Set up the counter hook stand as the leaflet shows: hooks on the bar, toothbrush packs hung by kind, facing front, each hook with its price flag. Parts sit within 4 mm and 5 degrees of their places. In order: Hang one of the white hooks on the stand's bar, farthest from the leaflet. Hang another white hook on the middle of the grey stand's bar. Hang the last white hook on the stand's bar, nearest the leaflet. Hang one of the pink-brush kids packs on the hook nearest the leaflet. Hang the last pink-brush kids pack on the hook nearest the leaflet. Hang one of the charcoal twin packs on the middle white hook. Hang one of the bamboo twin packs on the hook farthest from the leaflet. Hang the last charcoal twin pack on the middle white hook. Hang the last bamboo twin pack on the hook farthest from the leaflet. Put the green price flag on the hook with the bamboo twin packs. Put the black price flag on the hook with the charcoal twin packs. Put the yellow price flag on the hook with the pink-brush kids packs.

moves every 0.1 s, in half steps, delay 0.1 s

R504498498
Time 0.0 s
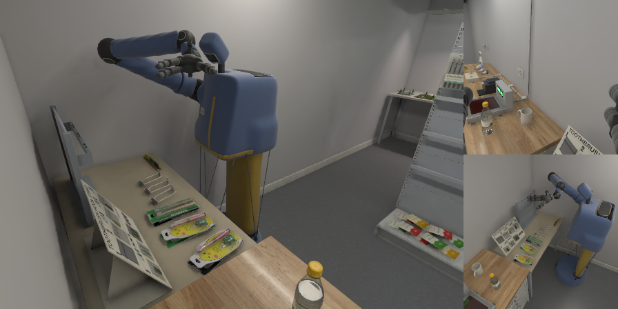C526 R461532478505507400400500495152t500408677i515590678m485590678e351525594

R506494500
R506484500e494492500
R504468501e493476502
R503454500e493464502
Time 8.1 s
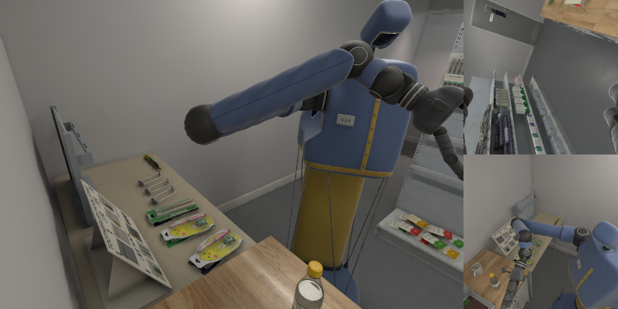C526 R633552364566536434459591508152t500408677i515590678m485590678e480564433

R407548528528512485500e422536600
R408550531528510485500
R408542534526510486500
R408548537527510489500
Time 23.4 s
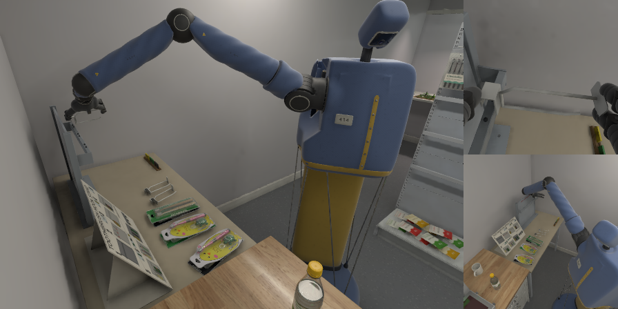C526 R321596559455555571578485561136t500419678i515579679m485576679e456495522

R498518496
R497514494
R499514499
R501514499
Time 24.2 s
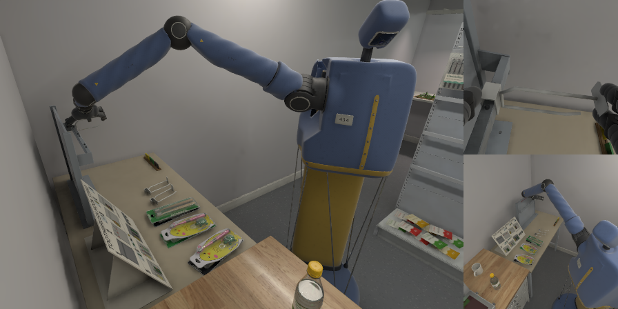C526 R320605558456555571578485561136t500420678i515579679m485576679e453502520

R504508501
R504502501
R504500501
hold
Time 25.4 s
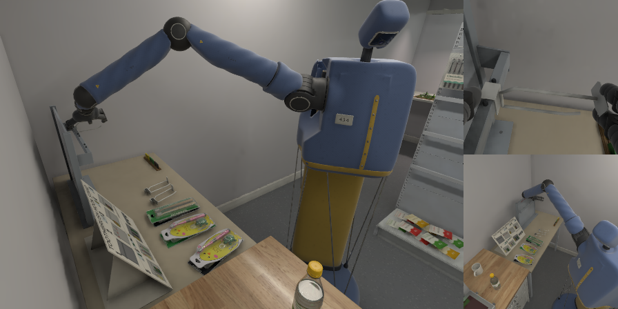C526 R320607558455555570578486561136t500419678i515579679m485576679e452503521

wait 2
R504496501
Rt500516503i500485503m500489502
Rt500503501i500497501m500498501
Rt500499500i500501500m500501500
Rt500498500i500503500m500503500
Rt500497500i500504500m500503500
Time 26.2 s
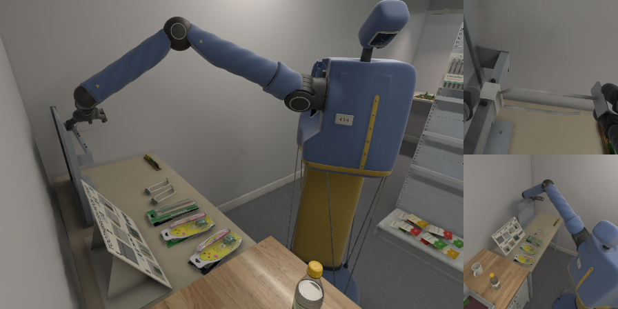C526 R320607558455555570578486561139t500417677i515580679m485577679e452503521

Rt500496500i500506500m500507500
Rt500495501i500507500m500509500
Rt500494500m500509500
Rt500496499i500503500
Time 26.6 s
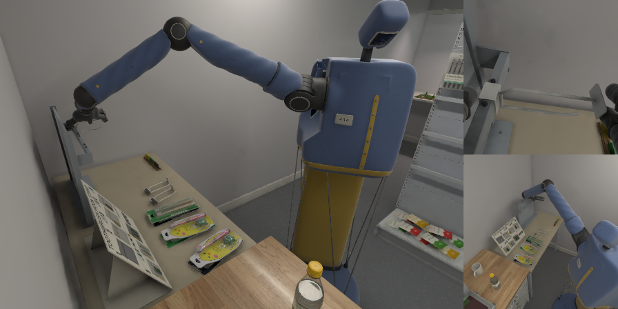C526 R320607558455555570578486561152t500412677i515587678m485585679e452503521

Rm500502500
hold
hold
hold
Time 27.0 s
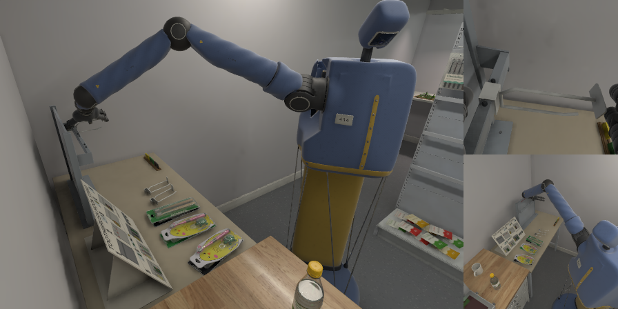C526 R320607558455555570578486561152t500408676i515591678m485590679e452503521

hold
R503494503
R504494504501500499500
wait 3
R504474498
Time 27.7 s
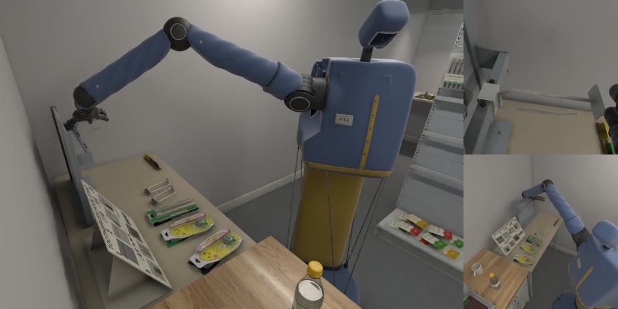C526 R320606559455555571578485561152t500408676i515591678m485590679e452503520

R506450497
R513428501499500499500
R526424511497500497500
R546434510491502495500
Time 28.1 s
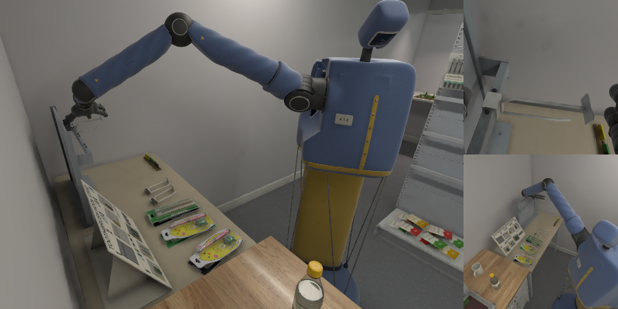C526 R321599558456555571578485561152t500408676i515591678m485590679e455497521

R565458507488502489500
R582484498483502484500
R593508489477504478500
R596524486471504475500
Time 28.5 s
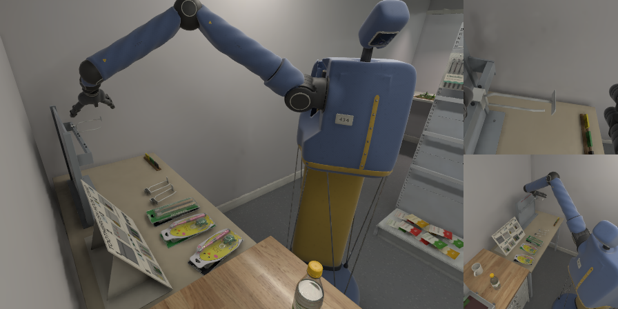C526 R333590559460564566577485562152t500408676i515591678m485590679e463483530

R596532483470504474500
R593538486469504471500
R589542485469504471500
R582546486468502473500
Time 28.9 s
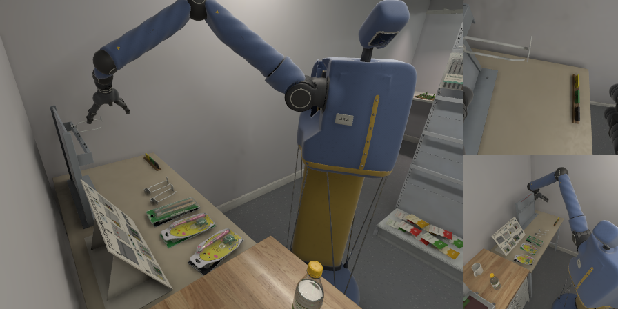C526 R351596556471579554576485563152t500408676i515591678m485590679e469475546

R580552488468502473500
R575556491468502473500
R568560490468502473500
R563566491470502474500
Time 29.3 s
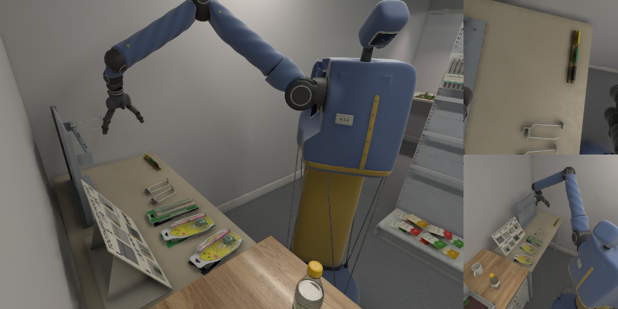C526 R368606553488593535574484566152t500408676i515591678m485590679e472476562

R561572491470502474500
R555574491467502474500
R552580494467502474500
R544584497468502475500
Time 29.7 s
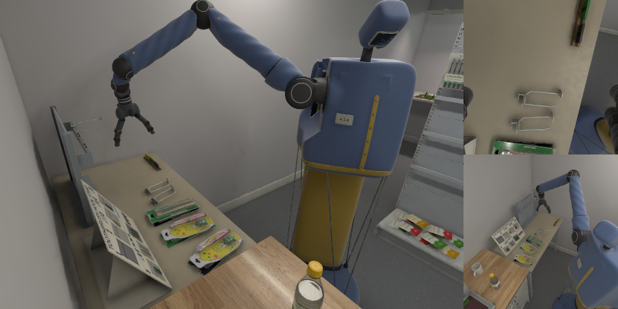C526 R382623550508599511572486569152t500408676i515591678m485590679e470484577

R539590496468502475500
R534594496468502475500
R531600499468500478500
R524600501470500480500
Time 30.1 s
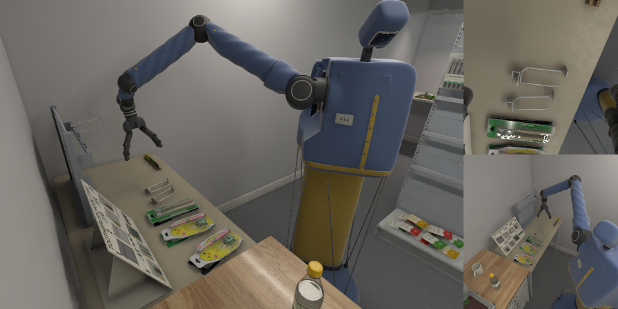C526 R391642549526596489570490570152t500408676i515591678m485590679e466500587

R518596501471502481500
R514584500474502484500
R510570501478502488500
R507548501486500492500
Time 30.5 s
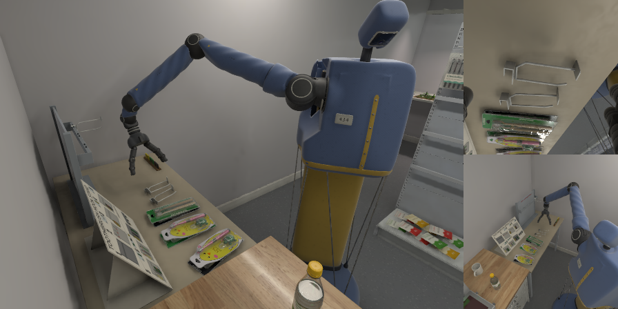C526 R394661548538588472569494572152t500408676i515591678m485590679e460518591

R506530500491500495500
R503512500
R504502501
hold
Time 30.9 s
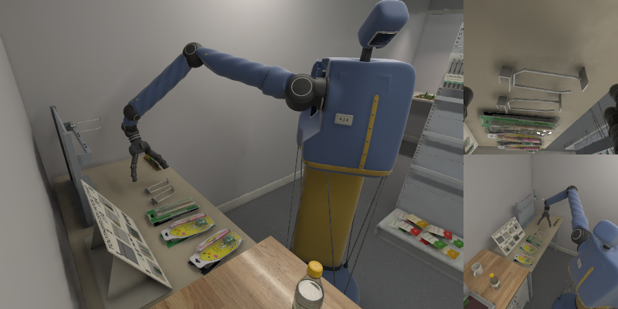C526 R395670548543582463569496572152t500408676i515591678m485590679e457527591

hold
hold
hold
R500498500
R500500500
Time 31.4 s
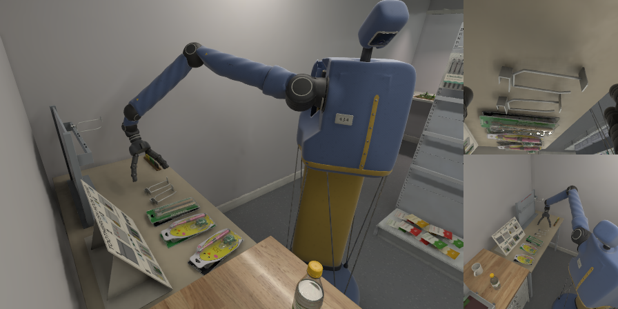C526 R395671548543583463569496572152t500408676i515591678m485590679e457526592

hold
hold
hold
R508508497e491530497
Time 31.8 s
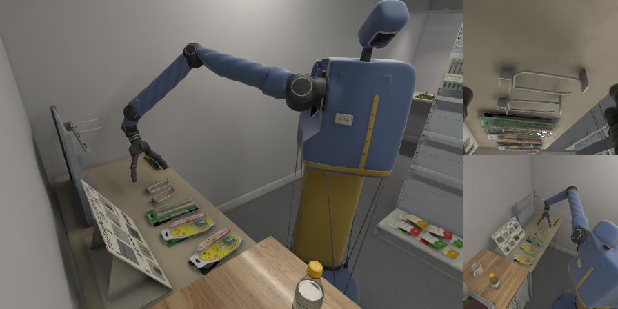C526 R395671548543583463569496572152t500408676i515591678m485590679e457527591

R514522494500502500500e492536500
R518534490
R518534490
R519534488499500501500
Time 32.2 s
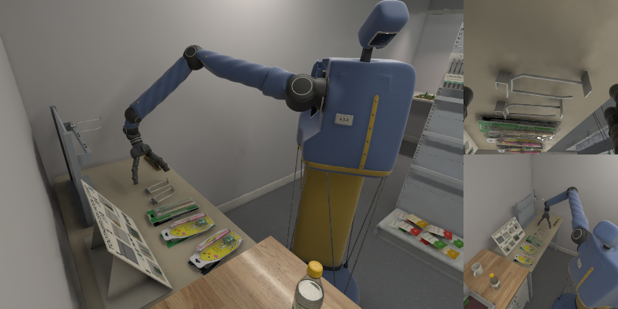C526 R397675547542582463570496571152t500408676i515591678m485590679e457530593

R519530488
R517526488
R515520490
R513514493
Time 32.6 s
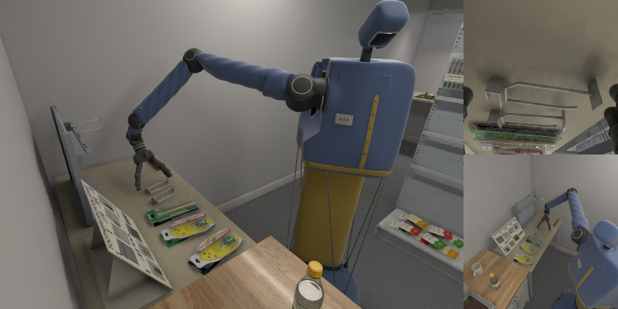C526 R400683545542582462570497571152t500408676i515591678m485590679e457534593

R510508495
R504502498
hold
hold
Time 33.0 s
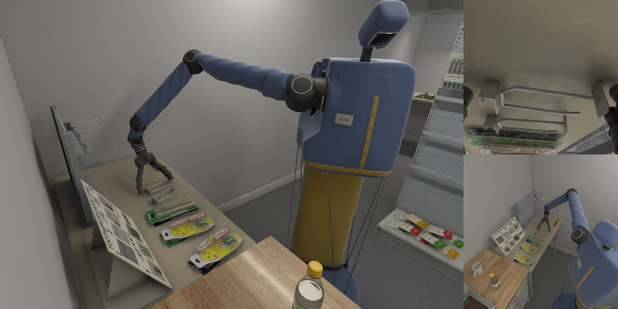C526 R402685543542582462570497571152t500408676i515591678m485590679e456535593

hold
Rt500509500i500492500m500492499
Rt500513500i500488500m500488499
Rt500512500i500489499m500490499
Rt500509499i500490499m500491499
Rt500505503i500494502m500496502
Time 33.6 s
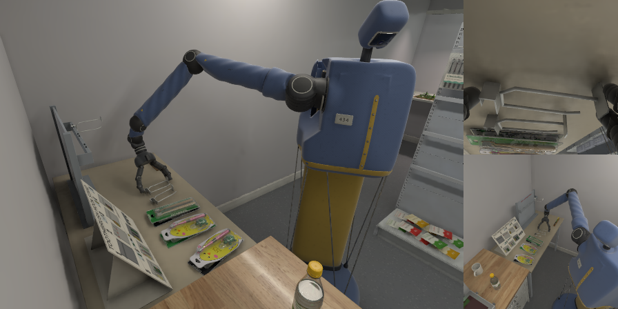C526 R402685543542582462570497571140t500418676i515582678m485579678e456535593

Rt500517505i500486505m500488504
Rt500527506i500479506m500482505
hold
Rt500529503i500476503m500479502
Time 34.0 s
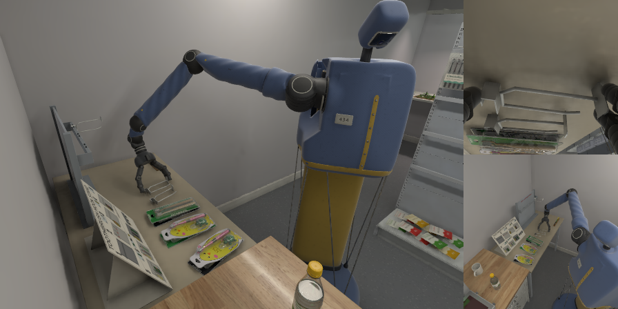C526 R402685543542583462570497571137t500419678i515580679m485577679e457535594

Rm500480502
hold
hold
R503468500
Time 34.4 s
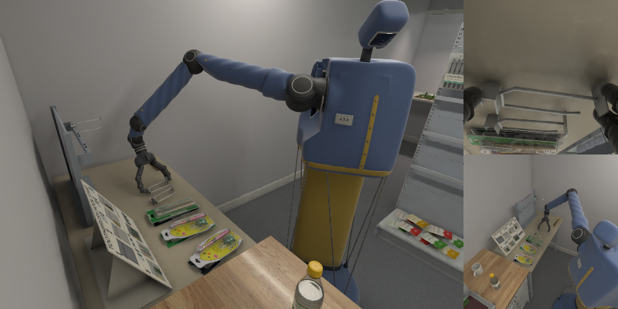C526 R402685543542582462570497571136t500420678i515580679m485577679e457535594

R501436501
R497410506504500501500
R493402507506500503500e511456500
R481398518510500507500
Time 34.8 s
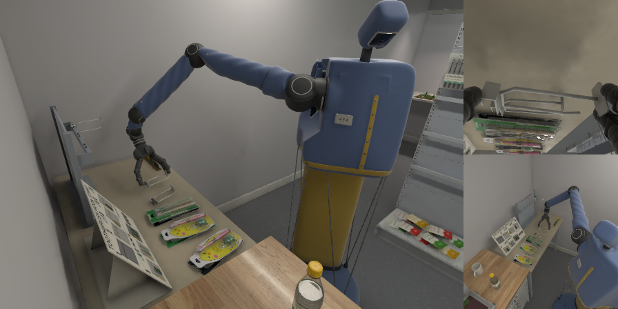C526 R401672544541584464570496571136t500420678i515580679m485577679e459527595

R472398526514498511500
R466400531520496514500
R463402531523496513500
R460404528524498515500
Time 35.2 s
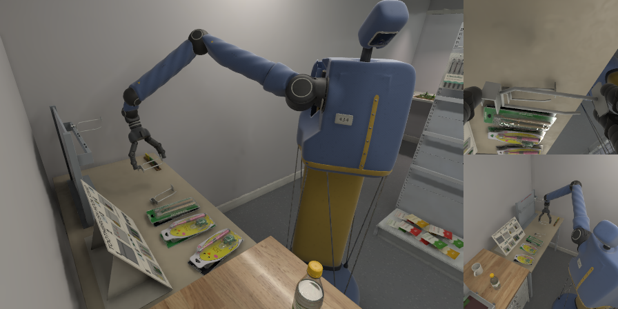C526 R394652550534591474570495572136t500420678i515580679m485577679e464512595

R458402527525498518500
R457400525526498519500
R457402523526498519500e504444443
R455402518527496520500e502448439
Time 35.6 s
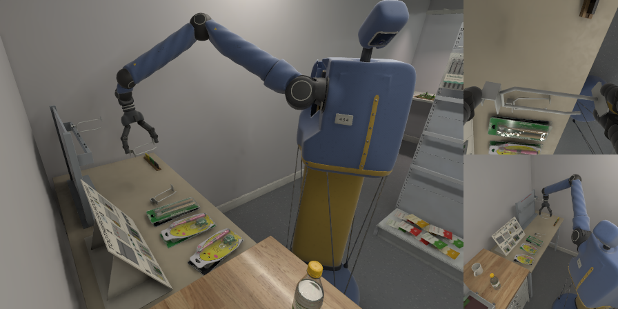C526 R385632556522597492570490571136t500420678i515580679m485577679e468495586

R452404516529496522500
R452406510530498523500
R453408506530500523500
R455414499530498523500
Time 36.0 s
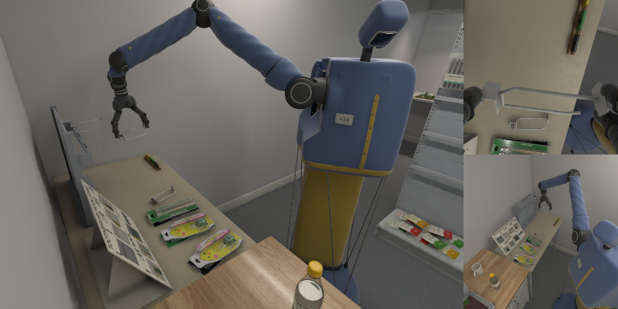C526 R375614559508599510570487570136t500420678i515580679m485577679e472481574

R455418493530498523500
R454426484530498523500
R456432480530498526500
R457440473530498526500
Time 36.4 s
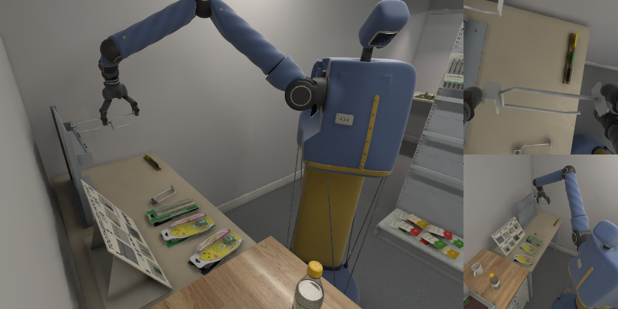C526 R364598558492595531572484568136t500420678i515580679m485577679e474472558

R457444467530500526500
R458450460530500526500
R459456453528498526500t500528503i500475504
R460464446528498526500
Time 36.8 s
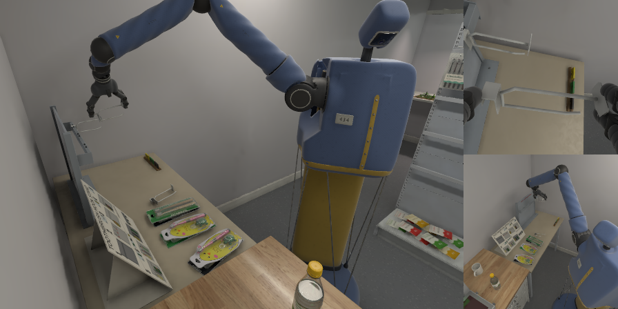C526 R353585550474581553575482564136t500420678i515580679m485577679e473469539

R463472443528498526500
R467480442525498523500
R474484446522498521500
R482488461516498515500
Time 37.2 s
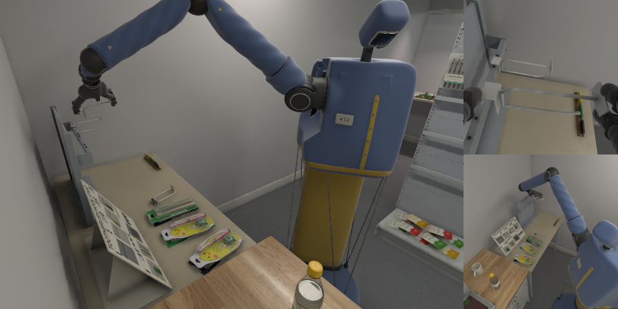C526 R344580538461565566577484562136t500420678i515580679m485576679e471472518

R489492473509498511500
R498494490504500507500
hold
R504496501
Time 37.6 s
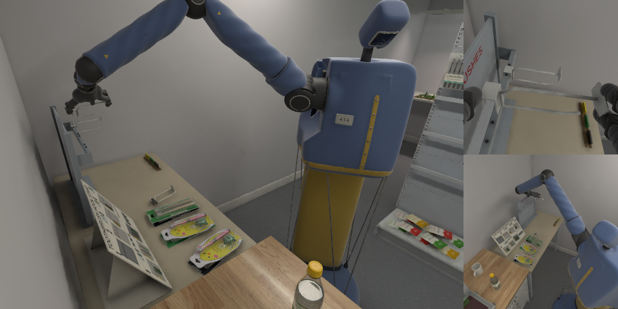C526 R342579533457557570578485561136t500420678i515580679m485576679e470475508

hold
hold
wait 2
R504494504
hold
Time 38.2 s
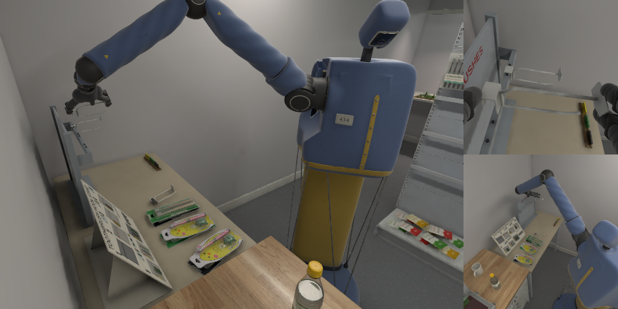C526 R342579533457557570578485561136t500420678i515580679m485576679e470475508

hold
hold
R507514496
R511532491
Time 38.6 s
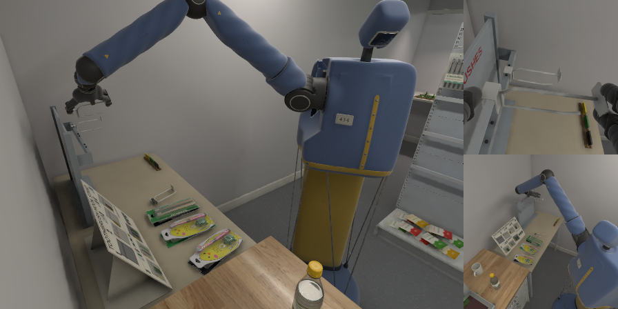C526 R342579533457557570578485561136t500420678i515580679m485576679e470475508

R512548490
R512554490
R511554491501498501500
R510548493
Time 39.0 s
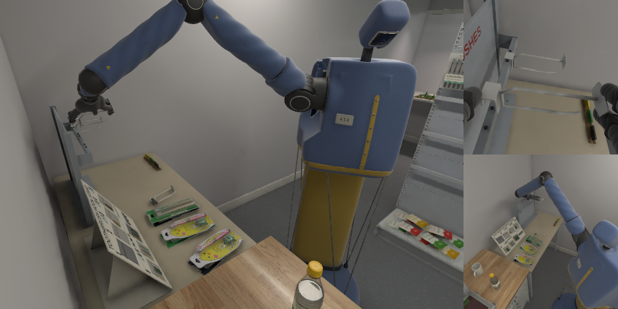C526 R343590530457557570578485561136t500420678i515580679m485576679e468479506

R507538496
R503528497
R500520497
R499516499
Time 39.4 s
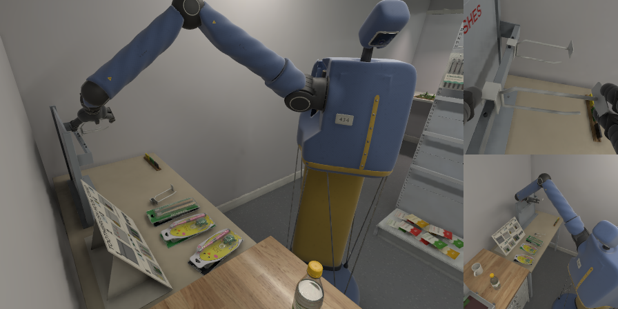C526 R344598529456556570577485561136t500420678i515580679m485576679e465484505

R497512497i500474504m500481502
R499512499
R501514499
R504518501
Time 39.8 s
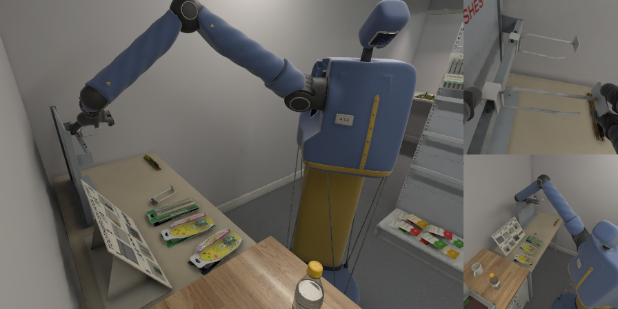C526 R343602528456556570577485561136t500420678i515580679m485576679e463487504

R504516501
R503514503
R503510503
R504506501
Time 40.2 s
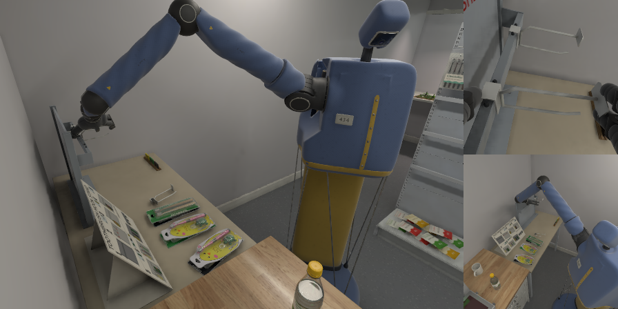C526 R343606528456556570577485561136t500420678i515580679m485576679e462489503

R504500501
R504498501
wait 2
Rt500514503i500487503m500491502
Rt500501500i500499500m500500501
Rt500499500i500501500m500501500
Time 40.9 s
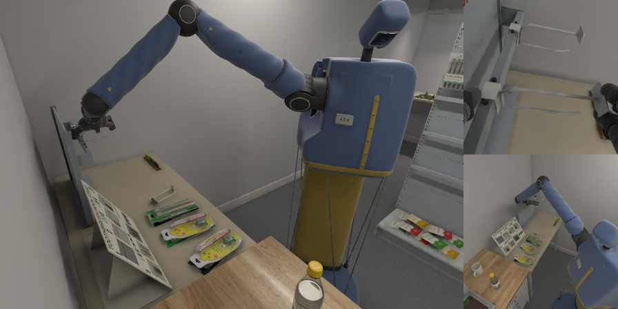C526 R343607528456556570577485562136t500420678i515580679m485577679e462490504

Rt500497500i500503500m500502500
Rt500497500i500503500m500503500
Rt500495500i500507500m500509500
Rt500492500i500507500m500510500
hold
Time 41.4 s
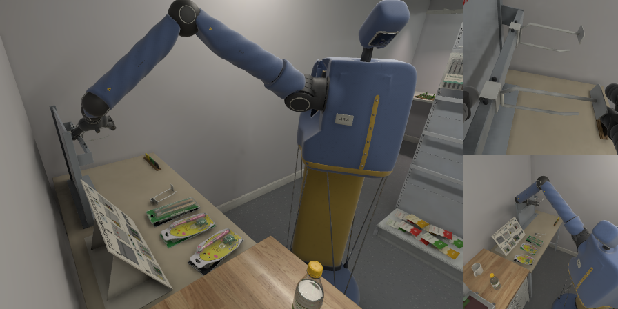C526 R343607528456557570577485562151t500413677i515587678m485585679e461490504

Rm500503500
hold
hold
hold
R504472501
